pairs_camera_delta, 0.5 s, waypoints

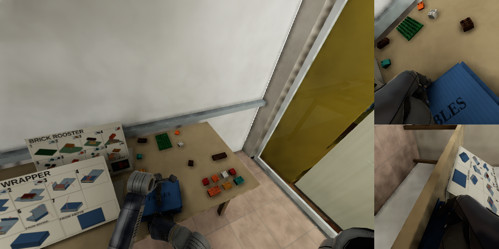R -116 409 555, -18 1 98, -97 14 -18, 49, tips 19 4 124, 16 91 125, 6 44 75, -10 40 66, -21 39 60. L -131 329 610, 10 90 43, 11 42 -90, 72, tips 15 12 123, 15 -107 123, 6 -44 75, -10 -40 66, -21 -39 60. Base. Camera 1444, 0 -79 -61

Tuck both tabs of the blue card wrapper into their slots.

R: position x=+0 y=-5 z=+7 rotation rx=+0.9 ry=+0.2 rz=+0.5 thumb thumb_x=-6 thumb_y=-1 thumb_z=+0 index index_x=-4 index_y=-2 index_z=+0 ring ring_x=+1 ring_y=+1 ring_z=+0 little little_x=+0 little_y=+0 little_z=+0 | L: position x=+1 y=+10 z=+2 rotation rx=-0.5 ry=+0.2 rz=+0.3 grip=-15 thumb thumb_x=+0 thumb_y=-1 thumb_z=+0 index index_x=+0 index_y=+12 index_z=+4 middle middle_x=+0 middle_y=+0 middle_z=+0 ring ring_x=+1 ring_y=+0 ring_z=+0 little little_x=+1 little_y=-1 little_z=+0 | base forward=+0 left=-1 turn_left=+0.0
